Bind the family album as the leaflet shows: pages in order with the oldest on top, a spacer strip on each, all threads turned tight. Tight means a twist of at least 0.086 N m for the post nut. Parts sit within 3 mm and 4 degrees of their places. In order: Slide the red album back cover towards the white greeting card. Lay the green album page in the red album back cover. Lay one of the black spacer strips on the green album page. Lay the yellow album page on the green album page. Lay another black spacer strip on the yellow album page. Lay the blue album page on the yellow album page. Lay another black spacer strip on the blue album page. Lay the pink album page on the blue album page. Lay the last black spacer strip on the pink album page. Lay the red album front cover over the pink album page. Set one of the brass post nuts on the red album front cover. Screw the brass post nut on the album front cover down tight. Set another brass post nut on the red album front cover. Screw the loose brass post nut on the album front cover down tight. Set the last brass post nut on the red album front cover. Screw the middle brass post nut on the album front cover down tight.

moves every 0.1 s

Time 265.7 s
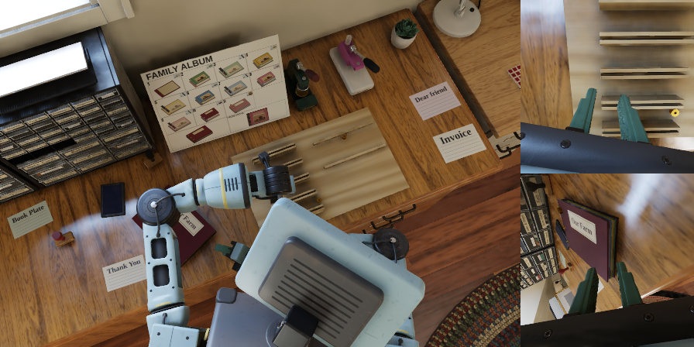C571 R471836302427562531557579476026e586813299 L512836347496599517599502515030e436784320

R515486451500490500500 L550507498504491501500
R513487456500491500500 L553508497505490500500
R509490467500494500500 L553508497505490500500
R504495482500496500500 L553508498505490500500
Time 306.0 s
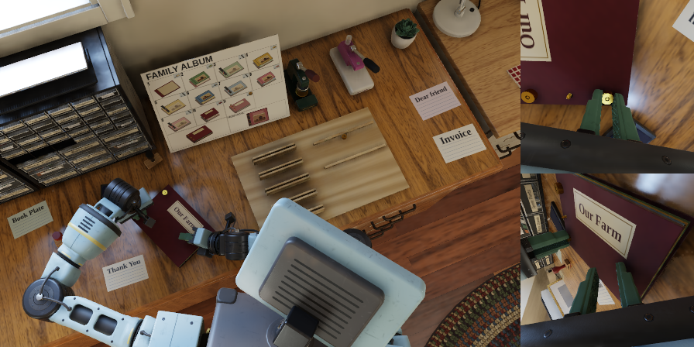C571 R442846315423561522558580483024e561812299 L408849334499600500412499453015e372790266

L500500500499553500500
L500500500499553500500
L500500500498550500500
L500500500499531500500e500497502
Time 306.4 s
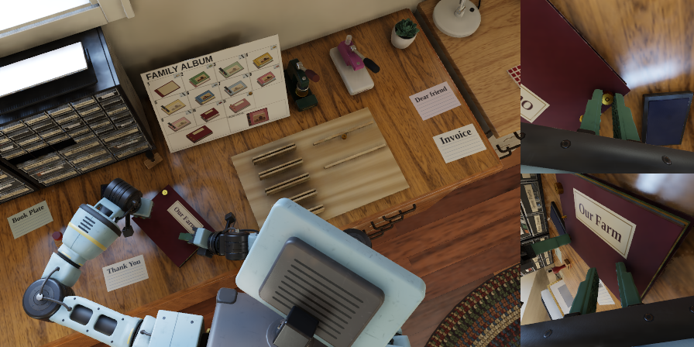C571 R442846315423561522558580483024e561812299 L408849334499600499404499527015e372790266

L500500501500511500500
L500500501500502500500
hold
hold
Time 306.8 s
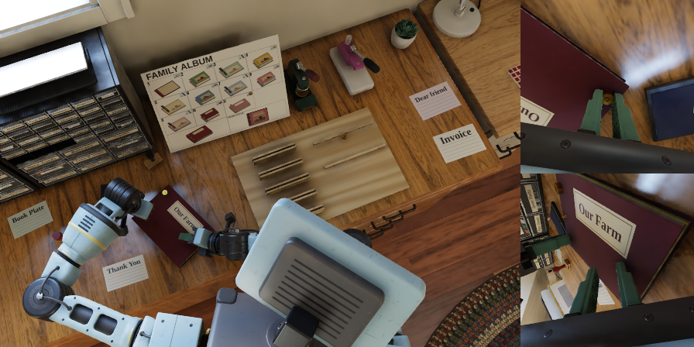C571 R442846315423561522558580483024e561812299 L408849334498600499407499536014e372789266

L500500501501479500510
L500500501501458500509
L499501500501449500500
L499501499500449501500
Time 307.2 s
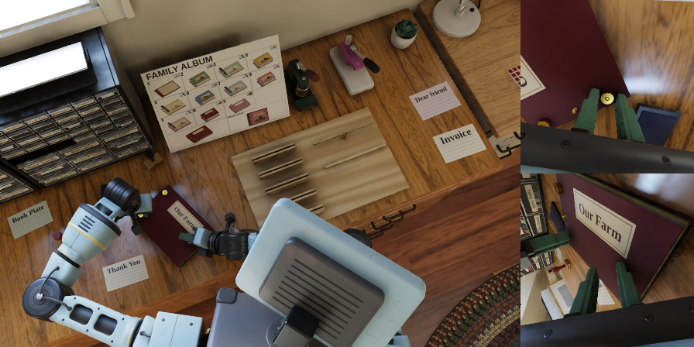C571 R442846315423561522558580483024e561812299 L408849334499600500402499479023e372789266

L500500500500449501500
L500500501501449500500
L500501500501449500500
L500501500501448501500
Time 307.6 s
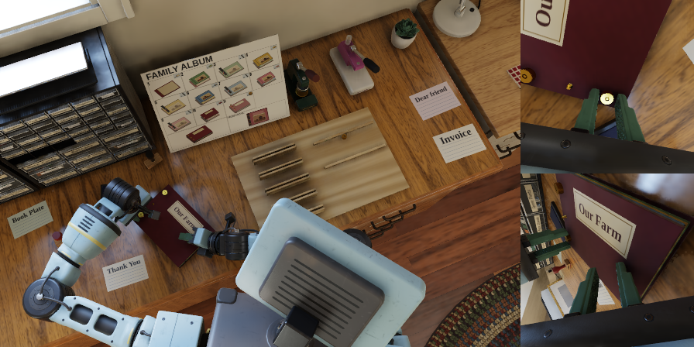C571 R442846315423561522558580483024e561812299 L408849334499600499444499417023e372790266

L500500500501448501500
L500500500501449500500
L500501500501449500500
L500501501501449500500e500497502
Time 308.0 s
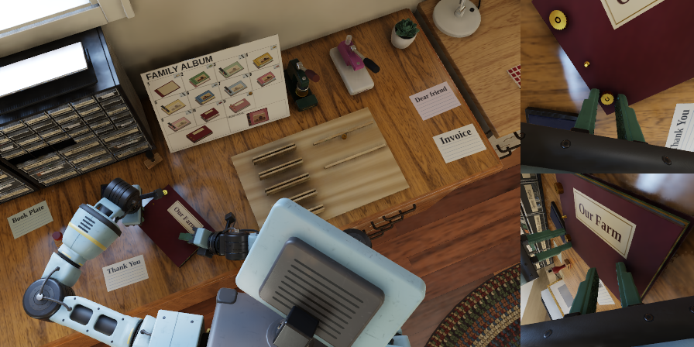C571 R442846315423561522558580483024e561812299 L408849334499600500517500401023e372790266

L500500500500449501500
L499499501501449501500
L500501500501449500500
L500501500501448500500
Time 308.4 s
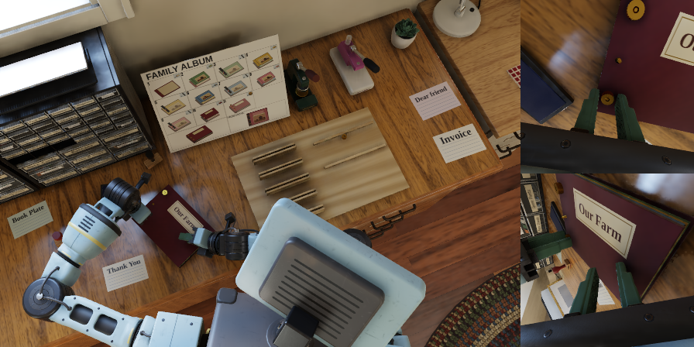C571 R442846315423561522558580483024e561812299 L408849334499600499580501440023e372789266

L500500500501449501500
L500500500501449501500
L500501500501449500500
L499501501501449500500
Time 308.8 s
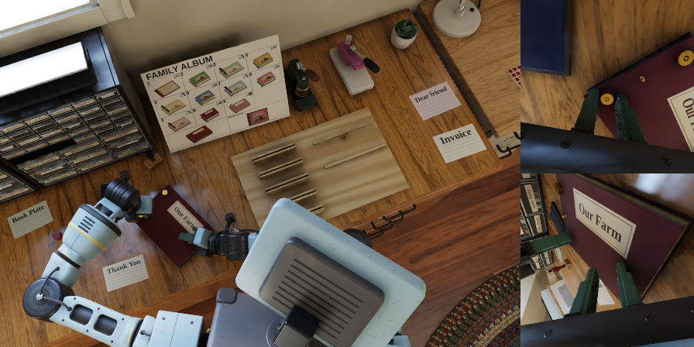C571 R442846315423561522558580483024e561812299 L408849334499600500599501512023e372790266

L499500501500449500500
L500500500500449501500
L500500500501449501500
L500501500501456501477e499497500
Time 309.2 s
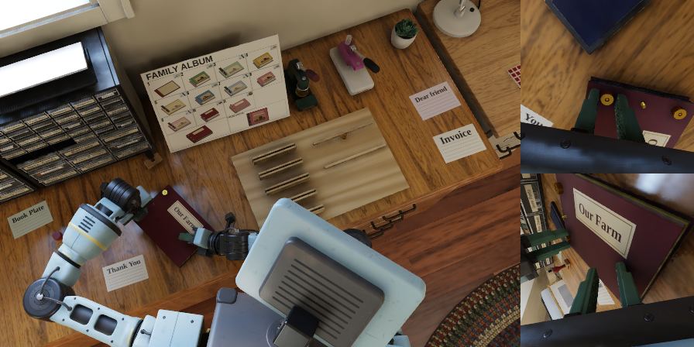C571 R442846315423561522558580483024e561812299 L408849334498600500565501576023e372790266

L500501500500489500500
L500500501500525499500
L500500500499543499500
L500500500499547500500
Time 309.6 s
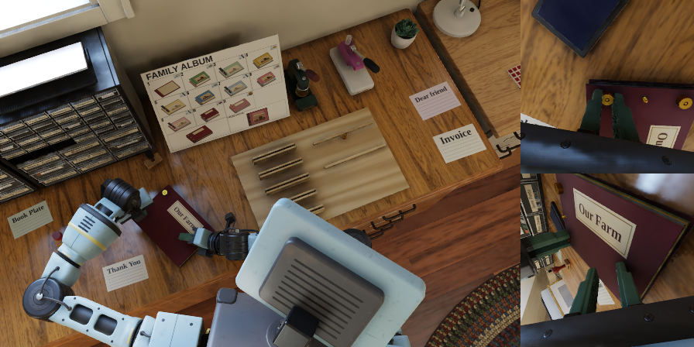C571 R442846315423561522558580483024e561812299 L408849334499600499587501550015e372789266

L500500500499547500500
L500500501499546499500
L500500501499545499500
L500500500500545499500
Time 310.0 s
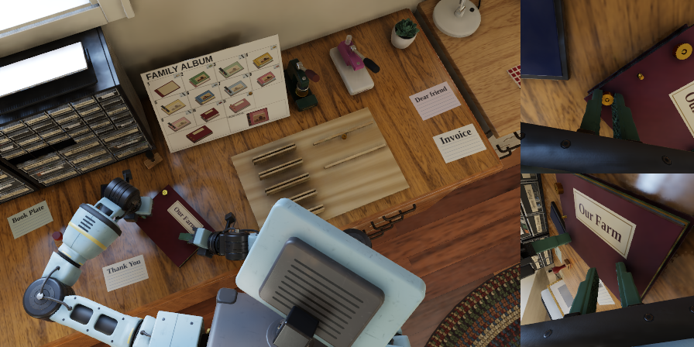C571 R442846315423561522558580483024e561812299 L408849334499600499599501485015e372790266

L500500500500544500500
L499500500499543500500
L499500500499544500500
L499500501499544499500
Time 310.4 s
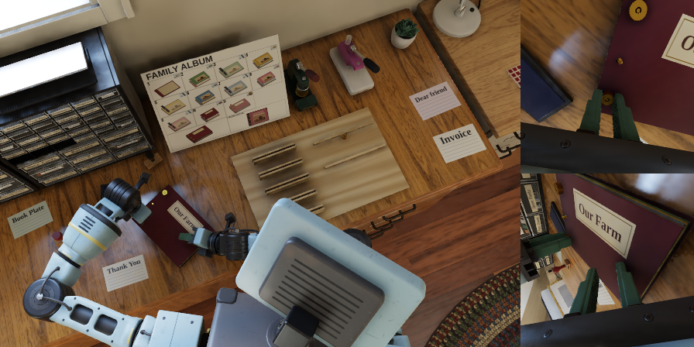C571 R442846315423561522558580483024e561812299 L408849334499600499570501428015e372790266

L500500501499544499500
L500500501499543500500e499497500
L499500500500544500500
L499500501500544499500
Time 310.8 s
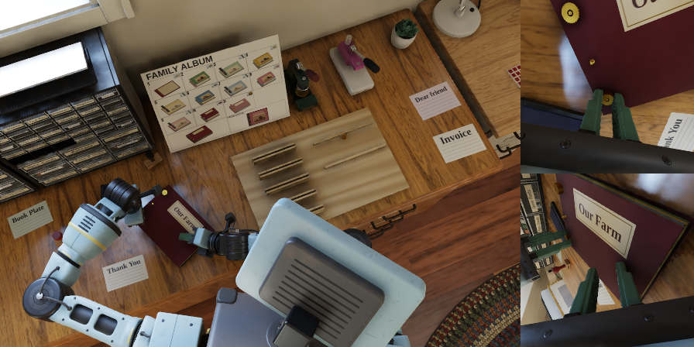C571 R442846315423561522558580483024e561812299 L408849334499600500513500401014e372789266

L499500501499544500500
L499500501499543500500
L500500501499543500500
L500500501499544499500
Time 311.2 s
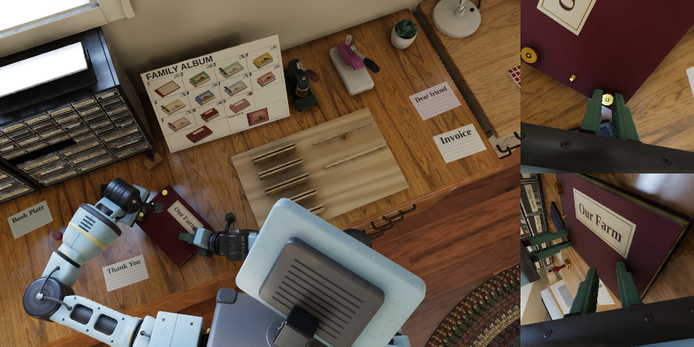C571 R442846315423561522558580483024e561812299 L408849334499600499452499412014e372789266

L500500501500545499500
L500500500500544500500
L500500500500544500500
L500500500499544500500
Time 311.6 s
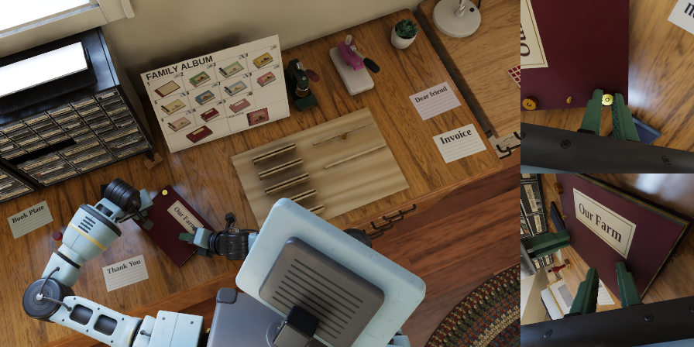C571 R442846315423561522558580483025e561812299 L408849334499600500409499459014e372790265

L500500500499544500500
L500500500499544500500
L500500500499544499500e500498501
L500500501499541499500
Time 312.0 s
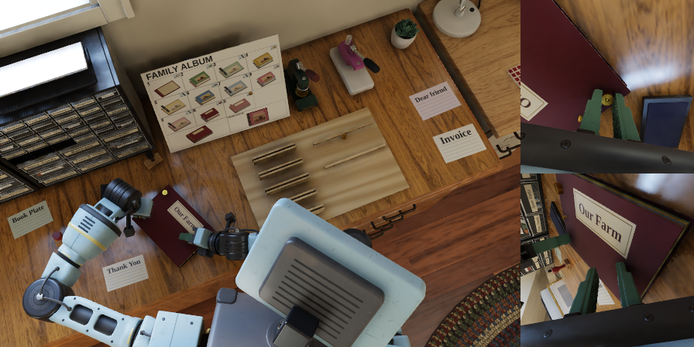C571 R442846315424561522558579484025e561812299 L408849334499600500402499522015e372789266

L500500501499526500500
hold
L499500500500502500500
hold
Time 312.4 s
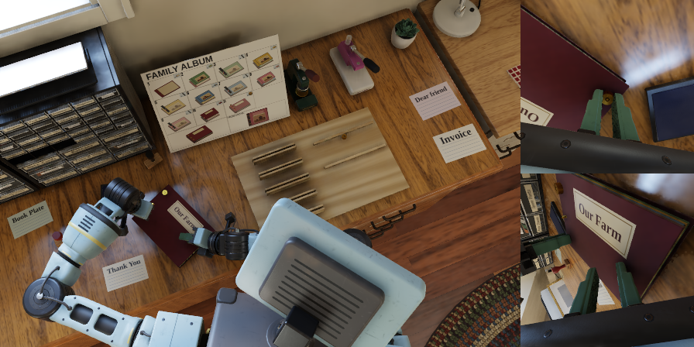C571 R442846315423561522558580484024e561812299 L408849334499600499407499537014e372789266

hold
L500500500500478501510
L500500500501455501509
L500500500501446500500
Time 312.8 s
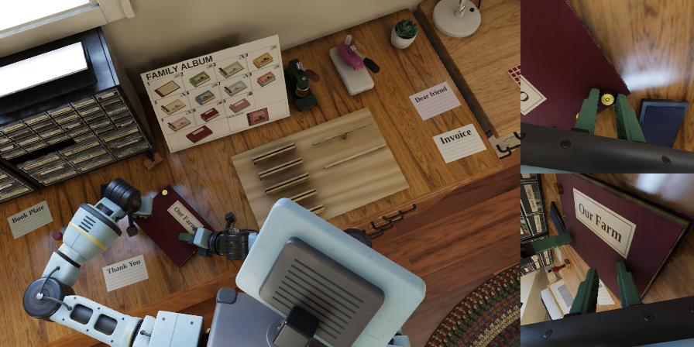C571 R442846315423561522558580484025e561812299 L408849334498600500400498496023e372790266

L499500500501445500500
L499500500501445501500
L500501500501446501500
L500501501501446500500e499497500
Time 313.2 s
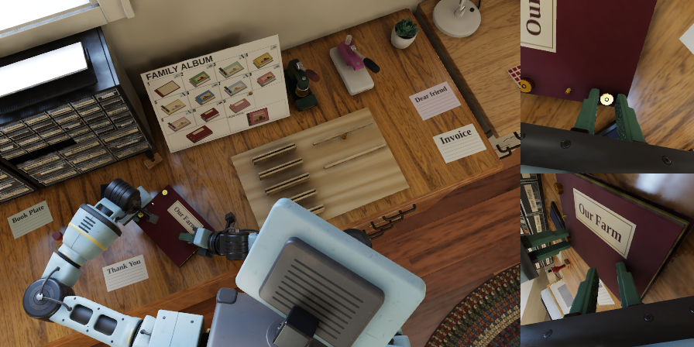C571 R442846315423561522558580484024e561812299 L408849334498600500427498431023e372790266

L500501500501446500500
L500500500501445500500
L500501500500445500500
L499500500501445500500
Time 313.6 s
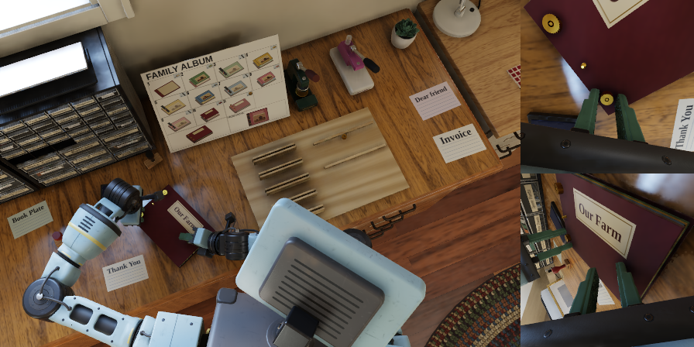C571 R442846315423561522558580484025e561812299 L408850334499600499510499400023e372789266

L500500500501452501477
L500500500500485501500
L500500501499520500500
L500500500499538499500
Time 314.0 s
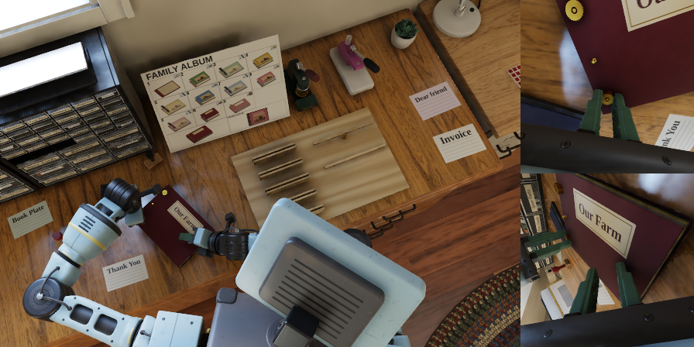C571 R442846315423561522558580484025e561812299 L408849334498600499518499402015e372790266

L500500500499542499500
L500500500500542499500
L500500500499542500500
L500501500499541500500
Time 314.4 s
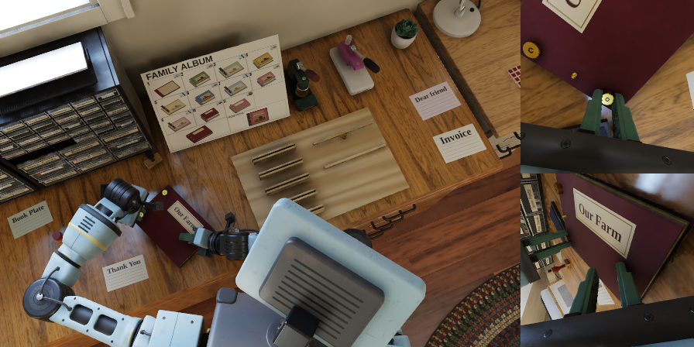C571 R442846315424561522558579484025e561812299 L408849334498600499458499409014e372790266

L500501500499541499500
L500500500499541499500
L499500500499542500500e499497500
L499501500499542500500
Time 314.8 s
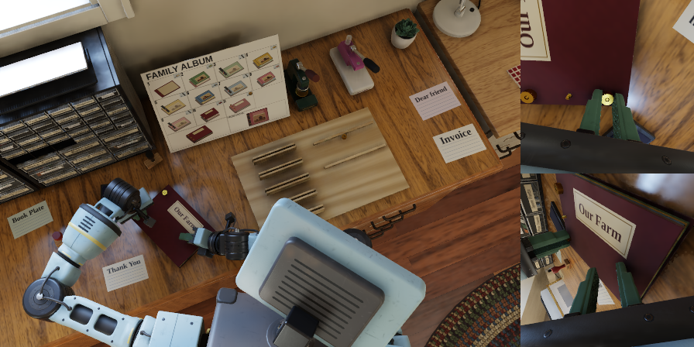C571 R442846315423561522558579484025e561812299 L408849334499600499418499443015e372789266

L500500500499541500500
L500501500499541500500
L499500500500542499500
L499500500499542499500
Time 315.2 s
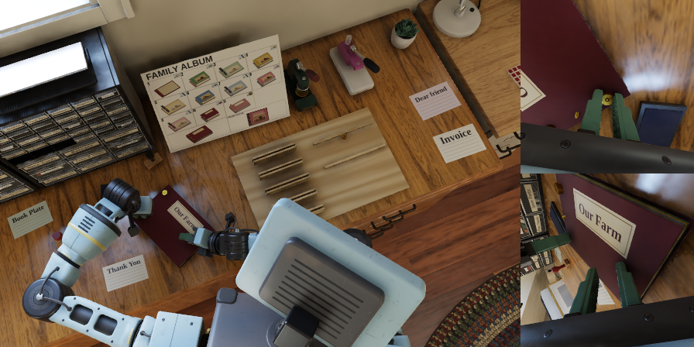C571 R442846315423561522558579484025e561812299 L408849334499600500400499508015e372789265

L499500500499539500500
L500500501500524500500
L500501500500509500500
hold
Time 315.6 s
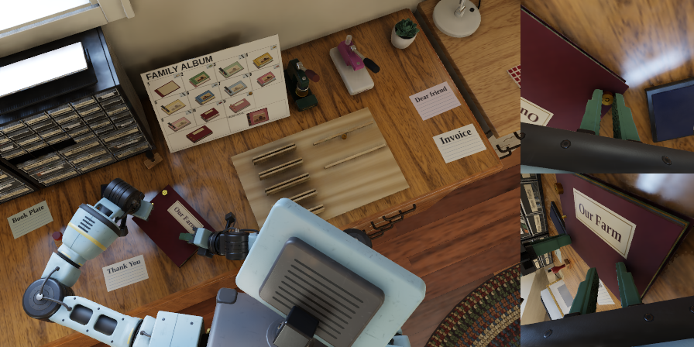C571 R442846315424561522558579484025e561812299 L408849334499600499407499536015e372789266

hold
R500490500 L500501500500500500511
R499475500499501499500 L500501500500497500500
R499466500500501499500 L500500500500477501500
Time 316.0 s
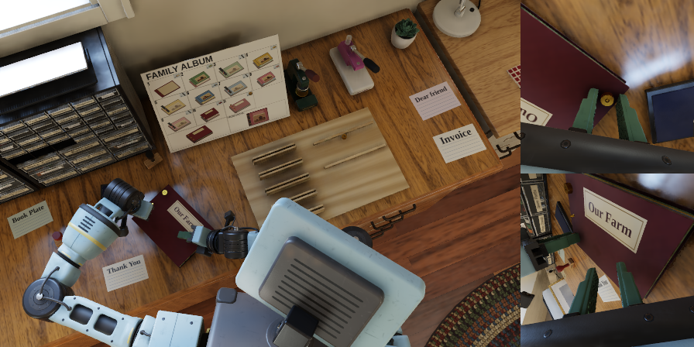C571 R442839315424561522559579483026e561809300 L408850334499600499405499531026e372790265

R500470499 L500499500501456501500
R500482500 L500500501501446500500
L499500501501445500500
L500500500501444501500e499497500
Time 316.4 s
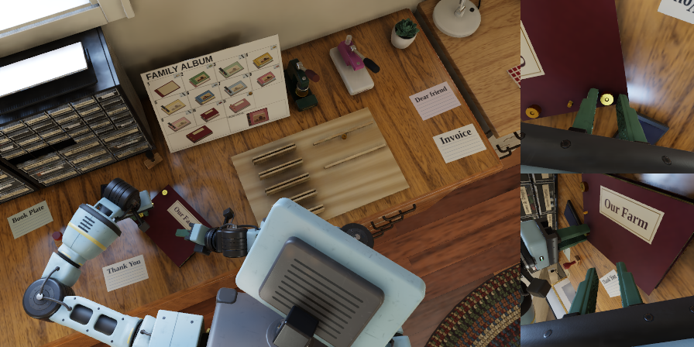C571 R442833315425562522560578483026e560804301 L407850334499600499411499455026e372790266

R500500500 L500500500501444501500
L500500500501444500500
L500501500501444500500
L500500500501444500500
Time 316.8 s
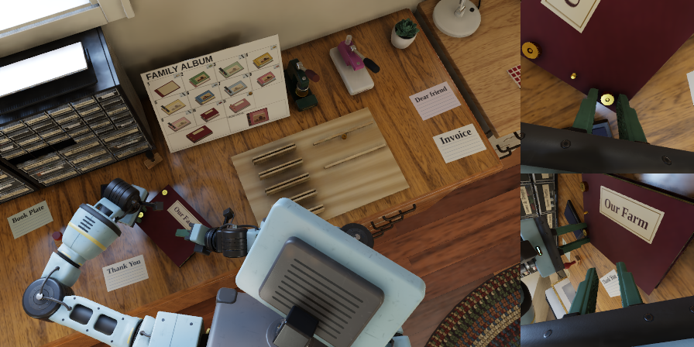C571 R442833315425562522559579483026e560804301 L408850334499600500474499403026e372789266

L500500500501445501500
L500500500501445501500
L500500500501444500500
L500500500501443500500
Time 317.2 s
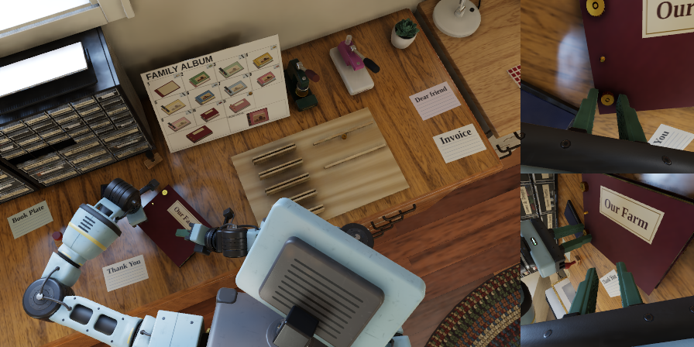C571 R442833315425562522559579483026e560804301 L408850334499600500544500410026e372790266

L500500500501444500500
L500500500501444501500
L500497500501447501500e499495501
L500485500500467500500
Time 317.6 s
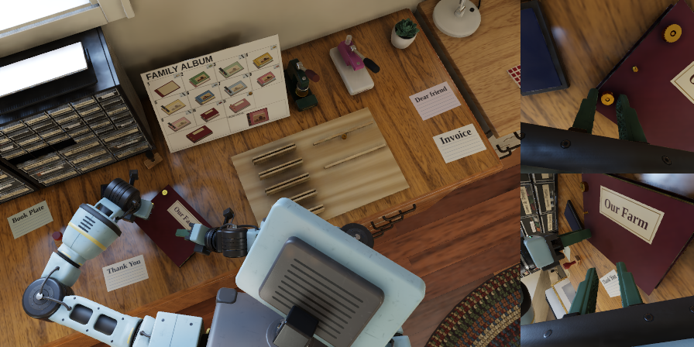C571 R442833315425562522559579483026e560804301 L408848334498600500597501476026e372789266

L500472500
L500468500
L500470500500500500500
L500482500
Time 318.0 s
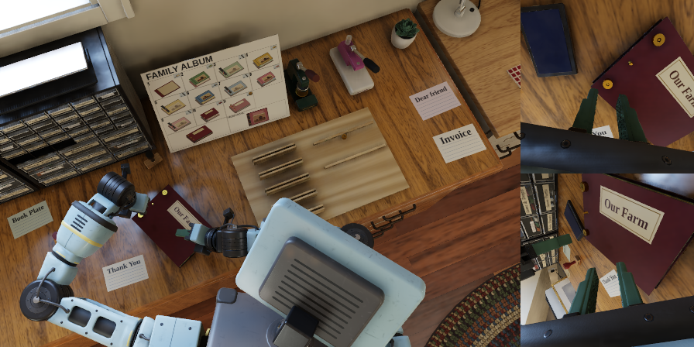C571 R442833315425562522559579483026e560804301 L408836334499600500598501481026e372787265

hold
hold
hold
B500499500
B501496500
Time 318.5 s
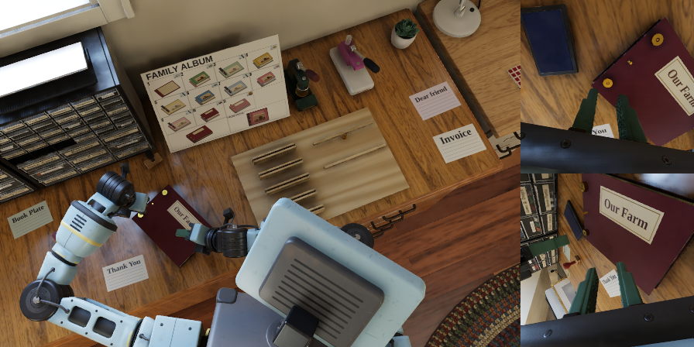C571 R442833315425562522560578483026e561804301 L408835334499600499598501481026e372787266

B502492500
B503487500
B504482500
B505478500
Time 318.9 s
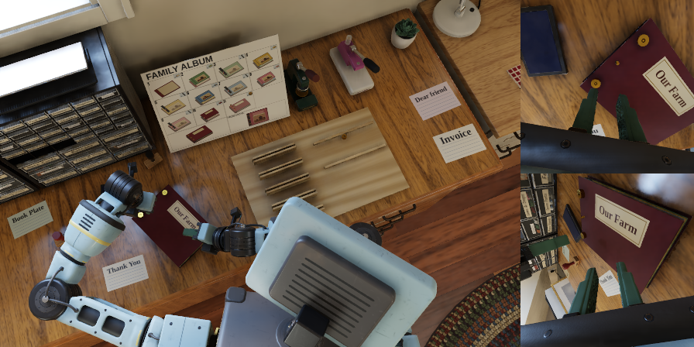C571 R449833315425562522560578483026e566804301 L414835334499600499598501481026e377787266

B506475500
B507472500
B507469500
B508466500
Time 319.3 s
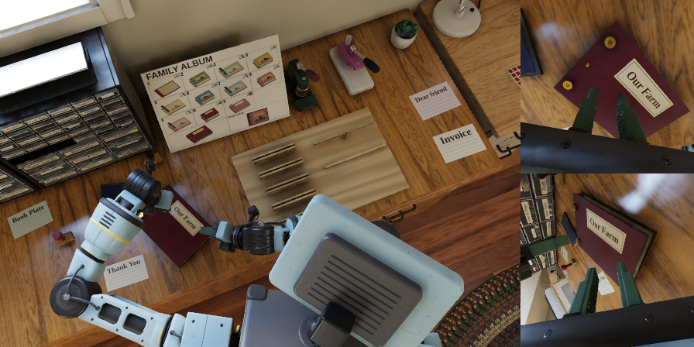C571 R461833317425562522560578483026e578804302 L427835336499600499598501481026e389787267

B508464499
B508463499
L500500500 B509462500
B509462500
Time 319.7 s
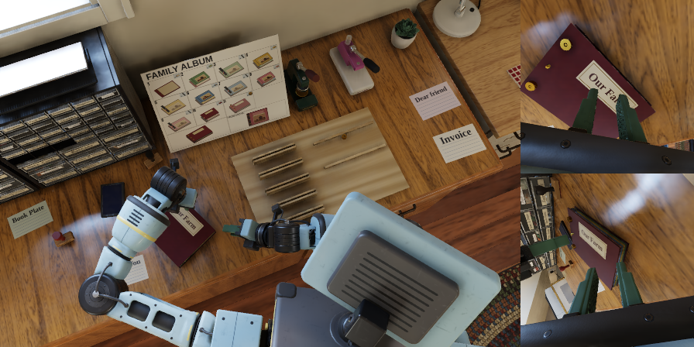C571 R478833318425562522559579483026e594804304 L443835337499600499598501480026e406787269

B509462500
B509463500
B508464500
B508466499
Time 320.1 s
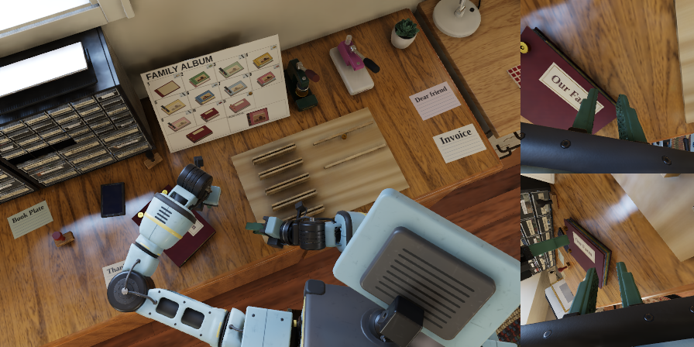C571 R494833320425562522559579483026e611804305 L460835339499600499598501480026e422787270

B507468499
B507471500
B506474500
B505478500
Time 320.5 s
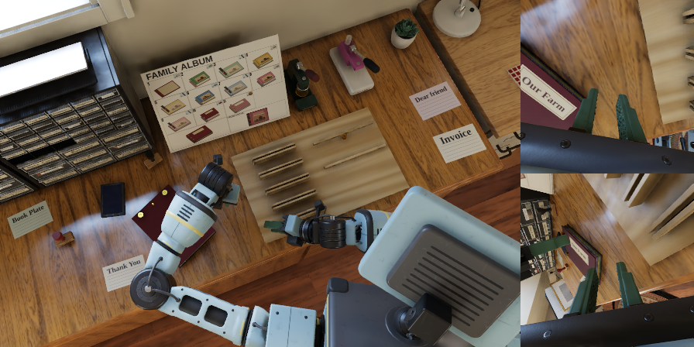C571 R507833321425562522559579483026e624804306 L473835340499600499598501480026e435787272

B504482500
B503486500
B502490500
hold
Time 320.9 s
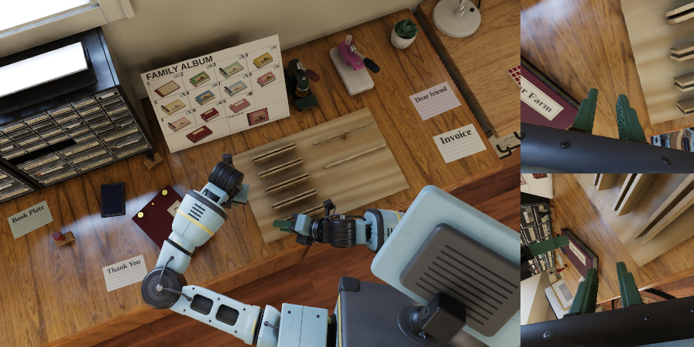C571 R513833321425562522559579483026e631804307 L478835340499600499598501480026e442787272

hold
hold
hold
hold
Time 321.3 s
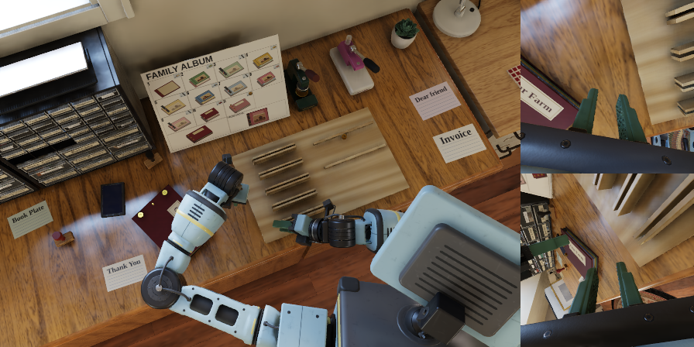C571 R512833321425562522559579483026e631804307 L478835340499600499598501480026e442787272

hold
hold
hold
Re501488503
Re501476505
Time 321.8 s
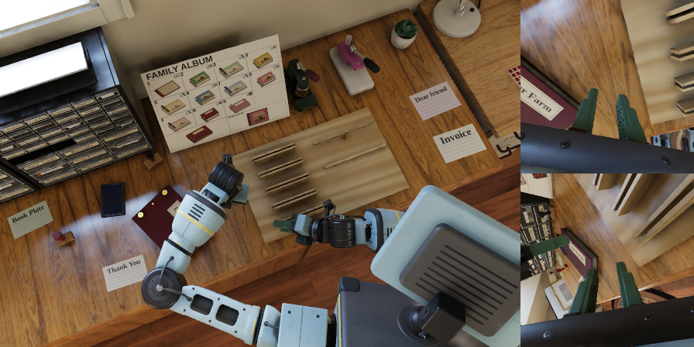C571 R512833321425562523559579483026e631802307 L478835340499600499598501480026e442787272

Re500470505
Re499471503
Re498470502
Re497474501
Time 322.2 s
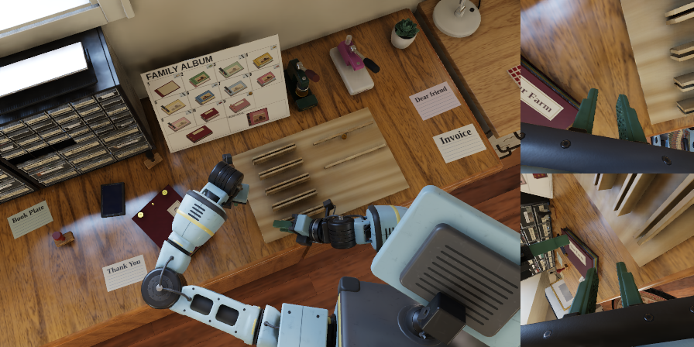C571 R512833321425562522559579483026e630790309 L478835340499600500598501480026e442787272

hold
hold
hold
R501490501
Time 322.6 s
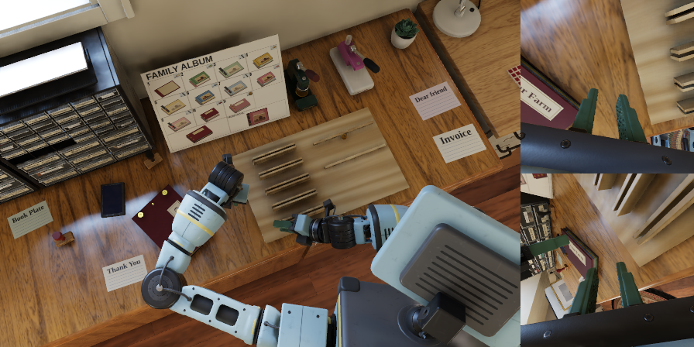C571 R512832321425562522559578482026e630787309 L478835340499600499598501480026e442787272

R500479501
R500470500e501489500
R500466499e501492500
R500470500
